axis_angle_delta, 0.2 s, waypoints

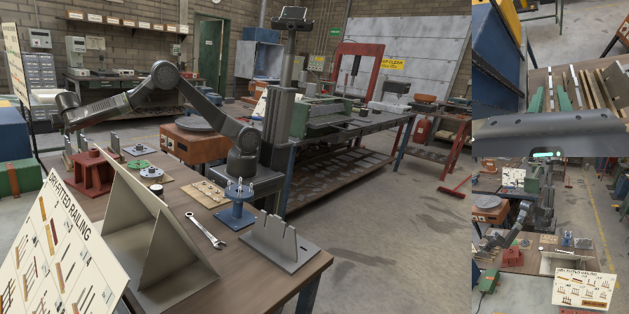R 684 -446 167, -5 -74 -67, -100 7 0, 26. Base. Camera 911 882 548, -63 -69 -35, -76 65 9

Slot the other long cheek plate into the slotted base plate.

position: -0.1 -1.0 -1.3; rotation: 0.22 0.96 0.18 0.3
base: 0.0 0.0 0.0
